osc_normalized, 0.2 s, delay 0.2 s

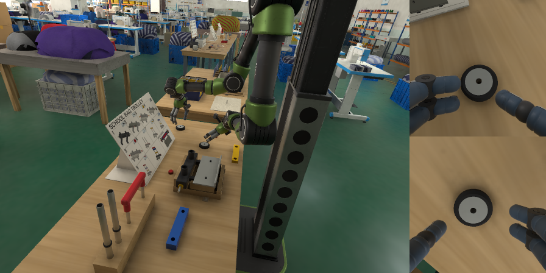R 476 -306 66, 1 2 -100, 51 86 2, 69, tips 0 -44 146, 12 43 147, -12 43 146. L 266 -138 65, 65 -16 -74, -37 -92 -12, 34, tips 0 26 129, 12 -25 131, -12 -25 131. Base. Camera 137 957 685, 12 -87 -49, -98 -18 7

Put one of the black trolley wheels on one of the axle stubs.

[0.000, 0.000, 0.000, 0.000, 0.000, 0.000, -0.11, 0.000, 0.000, 0.000, 0.000, 0.000, 0.000, 0.000, 0.000, 0.000, 0.000, 0.000, 0.000, 0.000, 0.000, 0.000, -0.48, 0.000, 0.185, 0.067, 0.000, -0.178, 0.066, 0.000, -0.178, 0.066, 0.000, 0.000, 0.000]
